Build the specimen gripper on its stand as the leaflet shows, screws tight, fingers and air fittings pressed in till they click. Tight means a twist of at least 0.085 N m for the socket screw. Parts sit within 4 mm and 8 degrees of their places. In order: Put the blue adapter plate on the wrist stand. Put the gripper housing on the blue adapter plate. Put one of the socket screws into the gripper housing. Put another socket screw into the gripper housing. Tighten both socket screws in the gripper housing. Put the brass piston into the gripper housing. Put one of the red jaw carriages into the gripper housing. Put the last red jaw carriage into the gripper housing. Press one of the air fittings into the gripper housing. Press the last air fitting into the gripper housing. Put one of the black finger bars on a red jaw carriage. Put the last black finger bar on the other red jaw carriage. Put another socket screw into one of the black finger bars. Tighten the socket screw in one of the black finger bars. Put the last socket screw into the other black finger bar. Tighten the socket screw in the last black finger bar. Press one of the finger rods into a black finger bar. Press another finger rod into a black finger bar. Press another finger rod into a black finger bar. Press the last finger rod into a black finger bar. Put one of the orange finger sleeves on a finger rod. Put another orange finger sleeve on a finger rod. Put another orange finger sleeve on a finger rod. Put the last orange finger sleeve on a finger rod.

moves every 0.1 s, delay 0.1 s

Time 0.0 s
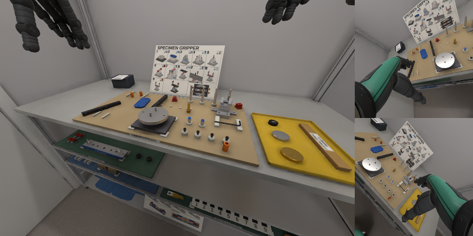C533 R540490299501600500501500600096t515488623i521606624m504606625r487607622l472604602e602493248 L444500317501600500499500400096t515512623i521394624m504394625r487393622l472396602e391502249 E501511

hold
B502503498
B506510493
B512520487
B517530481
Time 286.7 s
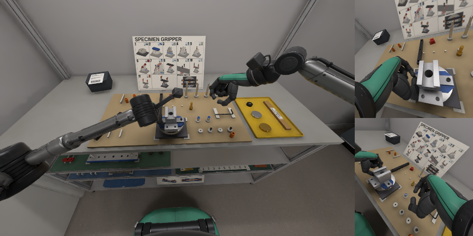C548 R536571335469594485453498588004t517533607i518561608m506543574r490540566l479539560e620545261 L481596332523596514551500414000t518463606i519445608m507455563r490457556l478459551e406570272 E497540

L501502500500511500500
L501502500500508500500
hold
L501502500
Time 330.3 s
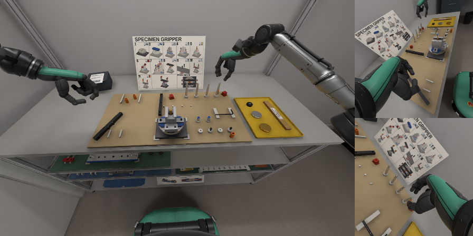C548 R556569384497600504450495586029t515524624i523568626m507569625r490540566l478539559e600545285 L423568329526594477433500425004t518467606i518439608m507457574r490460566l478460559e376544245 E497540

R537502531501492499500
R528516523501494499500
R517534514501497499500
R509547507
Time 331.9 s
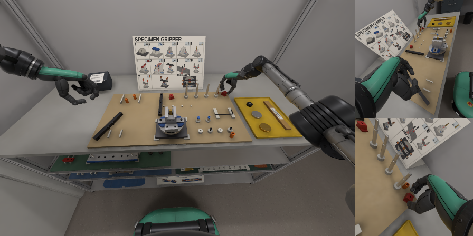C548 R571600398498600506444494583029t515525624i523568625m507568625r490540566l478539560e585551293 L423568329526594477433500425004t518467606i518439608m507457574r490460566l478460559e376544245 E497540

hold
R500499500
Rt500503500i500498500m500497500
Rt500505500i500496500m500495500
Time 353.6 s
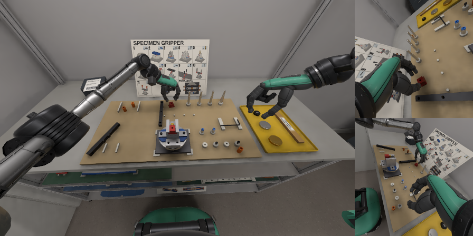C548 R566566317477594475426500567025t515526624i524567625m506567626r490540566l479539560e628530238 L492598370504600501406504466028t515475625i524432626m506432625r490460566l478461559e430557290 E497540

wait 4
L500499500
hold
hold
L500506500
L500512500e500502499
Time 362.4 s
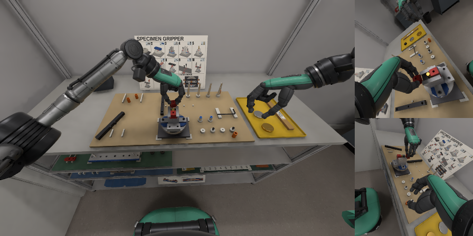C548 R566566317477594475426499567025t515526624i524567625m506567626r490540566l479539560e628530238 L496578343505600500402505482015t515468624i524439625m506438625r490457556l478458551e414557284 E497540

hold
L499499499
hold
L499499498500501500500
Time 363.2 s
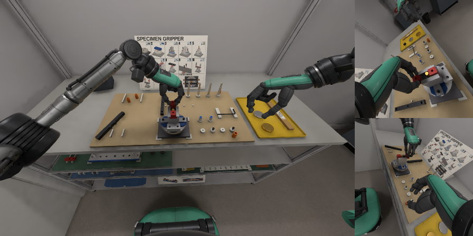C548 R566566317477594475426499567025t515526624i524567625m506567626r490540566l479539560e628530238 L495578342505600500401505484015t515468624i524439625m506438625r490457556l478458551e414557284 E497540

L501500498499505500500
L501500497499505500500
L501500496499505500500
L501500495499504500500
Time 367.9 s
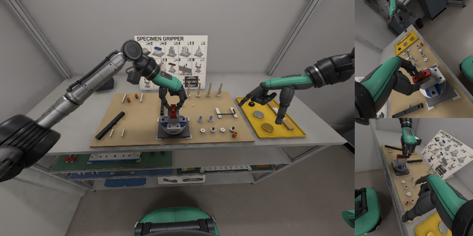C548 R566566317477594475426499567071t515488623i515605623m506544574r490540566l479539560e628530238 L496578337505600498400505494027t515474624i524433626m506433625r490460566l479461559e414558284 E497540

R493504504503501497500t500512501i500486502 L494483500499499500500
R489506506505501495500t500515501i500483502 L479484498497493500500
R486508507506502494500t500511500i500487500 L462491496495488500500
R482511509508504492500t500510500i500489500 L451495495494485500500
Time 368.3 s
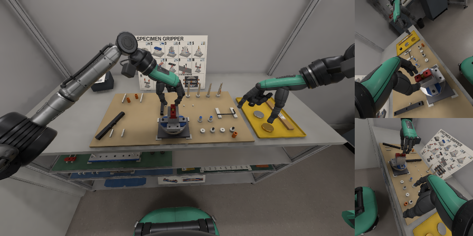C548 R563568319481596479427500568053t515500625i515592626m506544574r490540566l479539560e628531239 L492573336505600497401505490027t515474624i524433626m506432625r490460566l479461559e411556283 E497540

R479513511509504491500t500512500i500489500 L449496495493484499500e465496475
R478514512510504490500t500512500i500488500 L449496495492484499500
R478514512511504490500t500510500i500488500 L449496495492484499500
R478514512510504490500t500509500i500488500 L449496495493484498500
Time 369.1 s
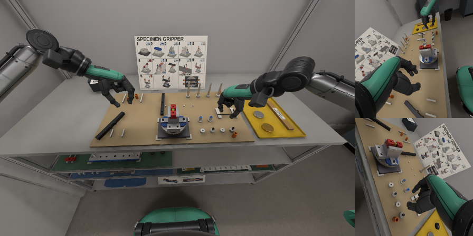C548 R546580330507600506435500576016t515524625i515567626m506544574r490540566l479539560e623546255 L448570331516597481417503444027t515474624i524433626m506432625r490460566l479461559e385553259 E497540

R478515513509504489500t500503500i500499500m500500501r500500501l500499500 L453496496494486497500e483485472
R477515512509504489500t501508498i501495498m500500499r500500499l500500499 L463497496495489498500e488487479
R477516513509504488500t500498501i499507502m500500501r500500501l500500501 L475498497497492499500
R479516513508504488500i499505501 L488500499498496499500
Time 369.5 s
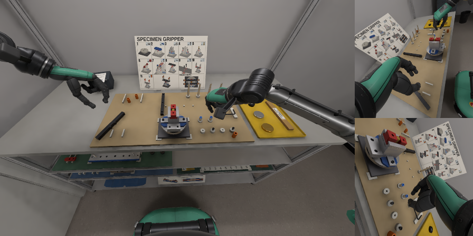C548 R537586336523596518439500579004t516532624i516559624m506544574r490540566l479539559e614555267 L429568329524594478430501428026t515474624i524433626m506432625r490460566l479461559e378548248 E497540

R480515512508503489500t499496501
R483513509507503491500
R488512507505502493500
R494510504503501496500
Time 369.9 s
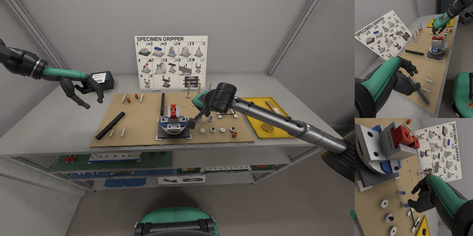C548 R529592342538588527444500583009t515530624i515563625m506544574r490540566l478539560e602563276 L426568329526594477433500426026t515474624i524433626m506432625r490460566l479461559e377547246 E497540

R498509501
hold
hold
R500500500
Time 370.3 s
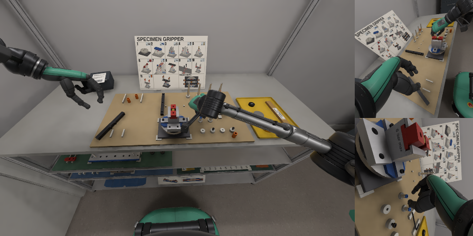C548 R527596343542586528444499583009t515529624i515563625m506544574r490540566l478539560e599565278 L426568329526594477433500426026t515474624i524433626m506432625r490460566l479461559e377547246 E497540

hold
R500501500
R500506499
R500511499
R500513499
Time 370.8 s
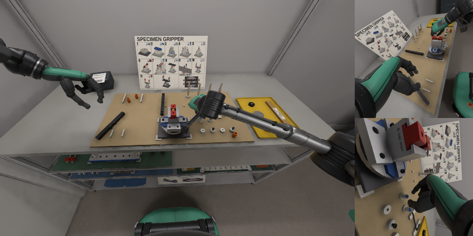C548 R527597343542586529444499583009t515529624i515563625m506544574r490540566l478539560e599565277 L426568329526594477433500426026t515474624i524433626m506432625r490460566l479461559e377547246 E497540

R500512500
R500507500
hold
hold
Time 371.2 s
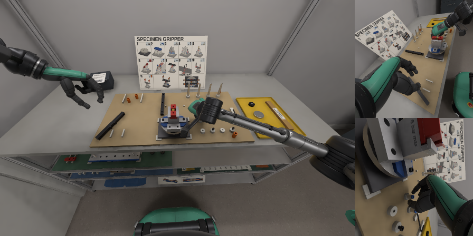C548 R527602343541586528444499583009t515529624i515563625m506544574r490540566l478539560e599567276 L426568329526594477433500426026t515474624i524433626m506432625r490460566l479461559e377547246 E497540

Rt500502500i500498500
Rt500505500i500496500
Ri500496500
Rt500504500i501495500
Rt500503500i501495500
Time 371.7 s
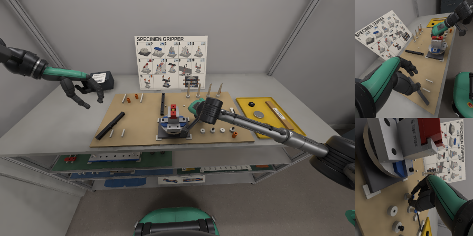C548 R527602343541586528444499583003t515533624i516560625m506544574r490540566l478539560e599567276 L426568329526594477433500426026t515474624i524433626m506432625r490460566l479461559e377547246 E497540

Rt500501500i500499500
Rt500505498i500495498m500500499r500500499l501500499
Rt501509497i501491496m500500497r500500497l501500497
Rt501509497
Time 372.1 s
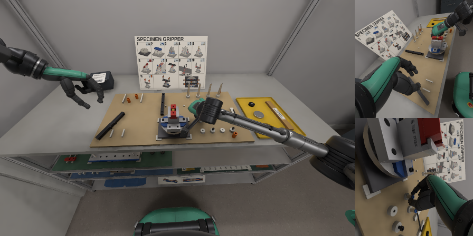C548 R527602343541586528444499583002t515534624i516558625m506544574r490540565l479539559e599567276 L426568329526594477433500426026t515474624i524433626m506432625r490460566l479461559e377547246 E497540

R500495500t501510497i502491497m500500497r500500497l501500497
R500490500m500500497r500500497l501500497
R500487500m500500497
R500487500i501491497m500500497r500500497l500500498e501493504
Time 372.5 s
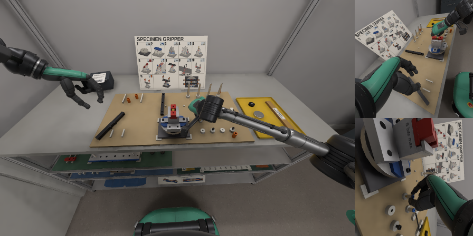C548 R527599343542586529444499583001t515535624i517558625m506544570r490540561l479539555e599566277 L426568329526594477433500426026t515474624i524433626m506432625r490460566l479461559e377547246 E497540

R500491500m500500497l500500498
Rm500500497r500501497
hold
Rm500500497r500501498l500501499
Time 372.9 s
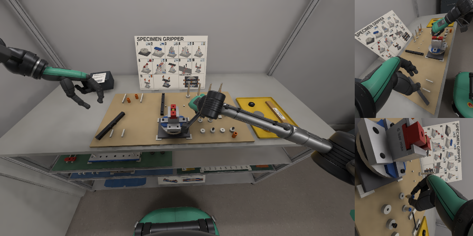C548 R527596343542586529444499583001t515535624i516558625m506544566r490541558l479539553e600564278 L426568329526594477433500426026t515474624i524433626m506432625r490460566l479461559e377547246 E497540

R500498499
R497490497500499500500
R494480495500498500500m500501499r500501499l500501499
R489468493500496500500
R486458490500494500500
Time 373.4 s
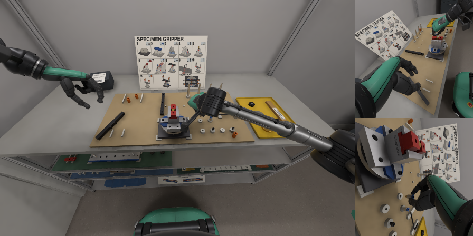C548 R526592342541586529443499582001t515535624i516558625m507544563r490541557l479540552e599563279 L426568329526594477433500426026t515474624i524433626m506432625r490460566l479461559e377547246 E497540

R484453488500493500500r499501499l500501500
R481454487500492500500e490484516
R475461483500489501500
R468470478500486501500
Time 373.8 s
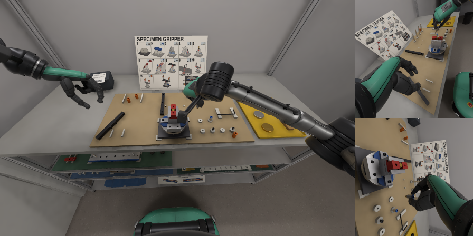C548 R519573337538586534435499576002t515535624i516558625m507545563r490542556l478542551e596558284 L426568329526594477433500426026t515474624i524433626m506432625r490460566l479461559e377547246 E497540

R463483474500484500500
R460494472500482500500
R460503472500481501500
R463511474500483501500
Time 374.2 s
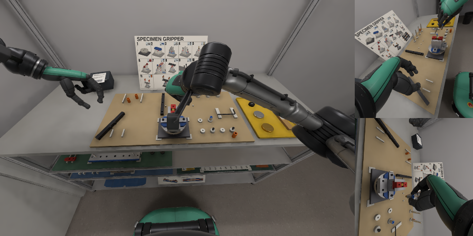C548 R503565326529586542419499558002t515535624i516558625m507545563r490542556l478542551e588556290 L426568329526594477433500426026t515474624i524433626m506432625r490460566l479461559e377547246 E497540

R477526484500490501500
R491539493500496501500
R499536498
R501525500
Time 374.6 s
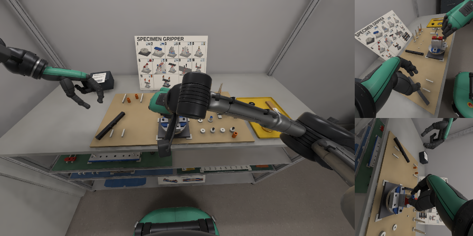C548 R493576319521586546410498544002t515535624i516558625m507545563r490543556l478542551e585562289 L426568329526594477433500426026t515474624i524433626m506432625r490460566l479461559e377547246 E497540

R500513500
hold
hold
hold
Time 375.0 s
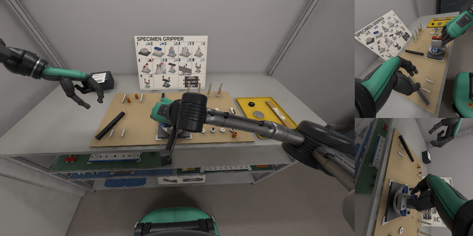C548 R492583319520586546410497544002t515535624i516558625m507545563r490543556l478542551e586565287 L426568329526594477433500426026t515474624i524433626m506432625r490460566l479461559e377547246 E497540

R501500500
R500502500t502509497r500501500
R500504501
R500505501e502499500
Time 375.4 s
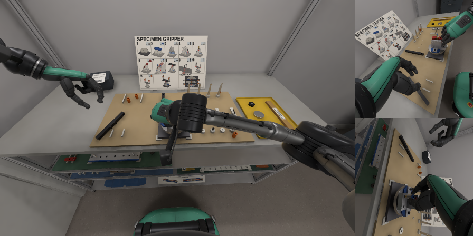C548 R492583319520586546410497544001t516535624i516558625m507545563r490543556l478542551e586565286 L426568329526594477433500426026t515474624i524433626m506432625r490460566l479461559e377547246 E497540

R500505500e502499499
R500505500e501501499
R500506499
R500505500
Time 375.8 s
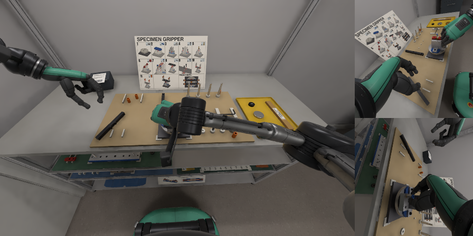C548 R492586320520586546410497544002t516535624i516558625m507545563r490543556l478542551e586565286 L426568329526594477433500426026t515474624i524433626m506432625r490460566l479461559e377547246 E497540

hold
hold
R500500500
hold
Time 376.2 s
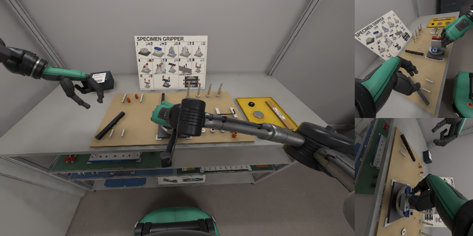C548 R492586319520586546410497544002t516535624i516558625m507545563r490543556l478542551e587565286 L426568329526594477433500426026t515474624i524433626m506432625r490460566l479461559e377547246 E497540

R500500500
hold
hold
hold
Rt501506499i501494499
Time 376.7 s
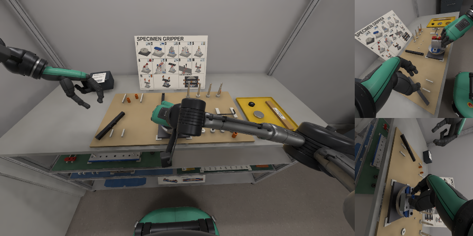C548 R492586319520586546410497544002t516535624i516558625m507545563r490543556l478542551e587565286 L426568329526594477433500426026t515474624i524433626m506432625r490460566l479461559e377547246 E497540

Rt500501500i500499500
Rt500499500i500501500
Rt500499500
Rt500498500i500502500
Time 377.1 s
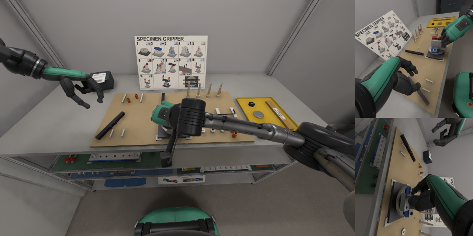C548 R492586319520586546410497544004t515533624i516559625m507545563r490543556l478542551e587565286 L426568329526594477433500426026t515474624i524433626m506432625r490460566l479461559e377547246 E497540

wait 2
Ri499502500m500499503r500498502l500499502
Rt500499500i499502500m500498504r500498504l501498503
Ri499502500m500499507r500497504l501498506
Rm500500506r500499506l500500504
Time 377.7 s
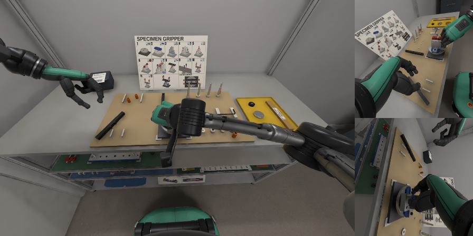C548 R492586319520586546410497544006t515531624i515562626m507543566r490541559l478540554e587565286 L426568329526594477433500426026t515474624i524433626m506432625r490460566l479461559e377547246 E497540

Ri500501500l500500503
Rm500499503r500501503l500500502
Rm500500502r500500502
Rm499500502r500500502
R500498500l501500501
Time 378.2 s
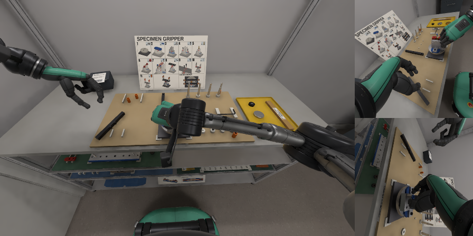C548 R492586319520586546410497544007t515531624i515564626m507543573r490540565l478540558e587565286 L426568329526594477433500426026t515474624i524433626m506432625r490460566l479461559e377547246 E497540

R500495500m500500501
R500492499t500503501i500495500l501499501
R500491499i501494500
R500492500499500501500t500505500i501494500
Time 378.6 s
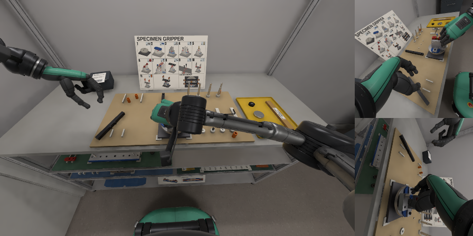C548 R492584319520586546410497544005t515532625i515561626m506543574r490540566l479539559e586565286 L426568329526594477433500426026t515474624i524433626m506432625r490460566l479461559e377547246 E497540

R500495501496498502500t500506500i501494500
R501498501492496502500t500506500i501494500
R502498502488494504500t500505500i501494500
R502498503485493506500t500505499i500496499
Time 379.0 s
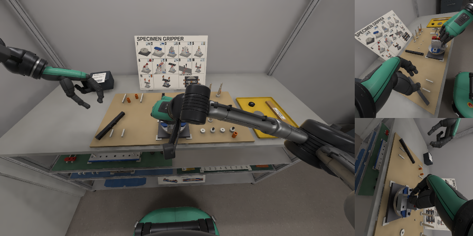C548 R492582319516591539409498540000t515539625i517554626m507543574r490540566l479539560e587564287 L426568329526594477433500426026t515474624i524433626m506432625r490460566l479461559e377547246 E497540

R502498503483492506500t501512496i502488496m500500499r500500499l500500499
R501498502484492506500t502522491i504479490m500500497r500500497l500500497
R501498502488494504500t500505499i500498499l501500497
R501499501493497502500m500500497r500500497l500501498
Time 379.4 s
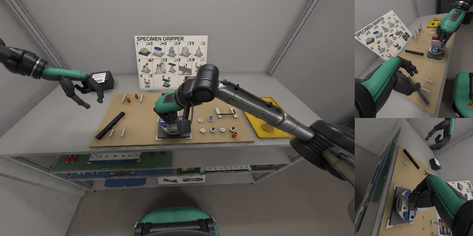C548 R492582320505598519405499530000t514541624i517550625m507543572r490540564l479539558e590563285 L426568329526594477433500426026t515474624i524433626m506432625r490460566l479461559e377547246 E497540

R500499500497499502500t501506498i501497499r500501498l500501499
R500500500499499501500m500500498r500501498l500501499
Rt501505498
Rl500500499
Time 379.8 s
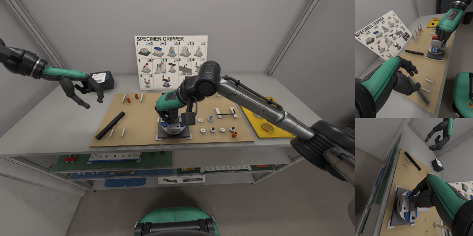C548 R493581320503599514404499528000t514542624i517553626m507543569r490541562l479540556e590563285 L426568329526594477433500426026t515474624i524433626m506432625r490460566l479461559e377547246 E497540

Rr500500499
R500502499
R500505499500500499500
R500506500
R500506500t501513495i502487495
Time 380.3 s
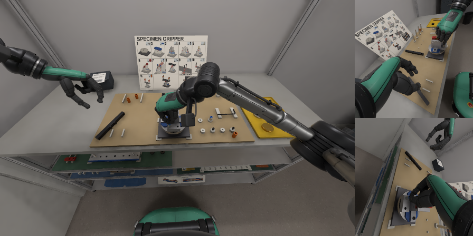C548 R492582320503599514404499528000t514541624i517552626m507543569r490541561l478540555e590564285 L426568329526594477433500426026t515474624i524433626m506432625r490460566l479461559e377547246 E497540

R501508500t504525489i505475488m500501499
R501509500t505535482i507466480m500500497r500501498l500501498
R501511500m500500497r500501497l501501498
R501513501i507466479m500500497l501501498
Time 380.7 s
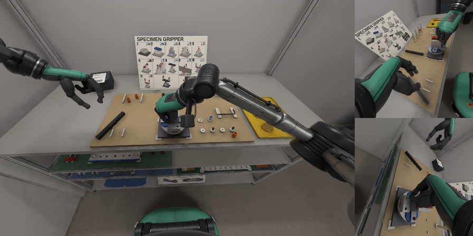C548 R492583320503599515404499528000t511543623i517550625m507544567r490542559l478541554e590564285 L426568329526594477433500426026t515474624i524433626m506432625r490460566l479461559e377547247 E497540

R501515501i508466479m500501497r500501498l500501498
R502516502t508534482i507466479r500501498
R500501502500500500500m500501498
R501501502499500499500l500500499
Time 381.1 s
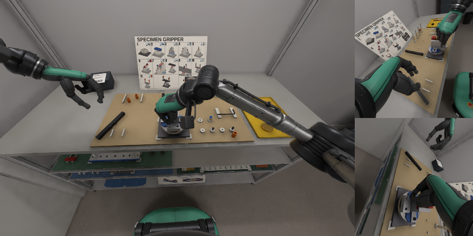C548 R492583320503599516404498528000t511543624i517550625m507545564r490543557l478542552e590564285 L426568329526594477433500426026t515474624i524433626m506432625r490460566l479461559e377547247 E497540

Ri507466479
hold
hold
hold
